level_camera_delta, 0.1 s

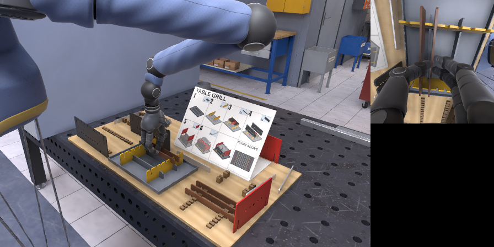R -113 632 1057, 4 100 4, -66 6 -75, 1, tips 0 -13 177, 15 11 178, -15 10 179. Base. Camera 725, 1 44 90, 100 -2 0

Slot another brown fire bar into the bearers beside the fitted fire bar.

R499490498500500500504t500497500i500503500m500503500 B500500500
